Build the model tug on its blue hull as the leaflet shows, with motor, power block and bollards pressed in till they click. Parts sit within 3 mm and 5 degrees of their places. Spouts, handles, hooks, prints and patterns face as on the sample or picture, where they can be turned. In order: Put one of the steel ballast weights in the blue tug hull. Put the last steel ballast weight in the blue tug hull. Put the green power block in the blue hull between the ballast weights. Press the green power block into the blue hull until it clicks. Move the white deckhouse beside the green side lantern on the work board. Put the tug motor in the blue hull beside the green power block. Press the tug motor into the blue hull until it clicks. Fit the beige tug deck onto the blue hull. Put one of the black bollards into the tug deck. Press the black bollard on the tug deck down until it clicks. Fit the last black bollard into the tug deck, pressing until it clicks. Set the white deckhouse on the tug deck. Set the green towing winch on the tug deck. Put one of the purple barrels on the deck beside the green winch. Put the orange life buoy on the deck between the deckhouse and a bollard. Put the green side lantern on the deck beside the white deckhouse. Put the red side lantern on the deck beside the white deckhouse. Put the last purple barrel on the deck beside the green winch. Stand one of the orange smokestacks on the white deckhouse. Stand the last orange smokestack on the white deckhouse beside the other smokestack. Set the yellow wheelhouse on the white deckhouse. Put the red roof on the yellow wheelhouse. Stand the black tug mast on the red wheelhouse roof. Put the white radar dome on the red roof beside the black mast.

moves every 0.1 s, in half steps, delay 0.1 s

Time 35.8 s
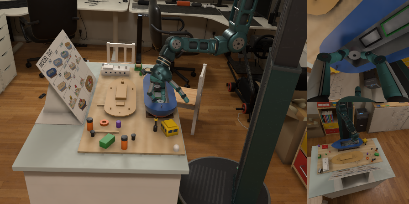C530 R519661526515598485589493545092t500467653i513507654m401557634e591600556

hold
hold
hold
Rt500501499i505503500
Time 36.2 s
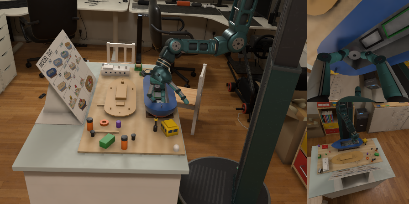C530 R519663526515598485589494545092t500467653i513507654m401557634e590600556

hold
hold
Rt500502499i504502500
Ri501500500
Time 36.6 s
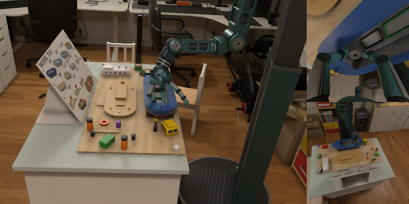C530 R518663526515598485589494545095t500467652i517510654m401557634e590600556

Rt500502499i499499500
Rt500502500
Ri498499500
Rt500502501
